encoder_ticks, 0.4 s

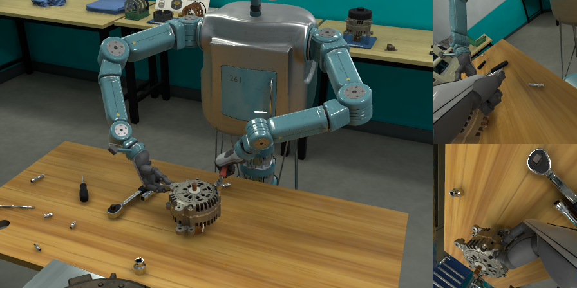R joints 97 36 -132 79 4 30 -110, 561 -98 128, 20 98 0, 0 -1 -100, 1, tips 23 36 124, 23 56 125, 4 48 121. L joints 83 32 -97 95 98 -49 -28, 437 51 98, -13 6 -99, -8 99 7, 0, tips 54 -100 78, 24 -43 56, 5 -40 53. Torso joints 288. Base. Camera 1671 512 958, -81 -33 -48, -38 93 -1
3154,2455,550,2945,2095,2387,791,1,23,36,124,23,56,125,4,48,121,2997,2418,949,3130,3167,1488,1726,0,54,-100,78,24,-43,56,5,-40,53,288,0,0,2048

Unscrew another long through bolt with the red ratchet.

3149,2450,556,2940,2098,2391,789,0,27,66,109,19,35,116,4,48,120,3015,2394,912,3156,3062,1555,1938,0,54,-100,78,23,-48,55,5,-46,52,288,0,0,2048
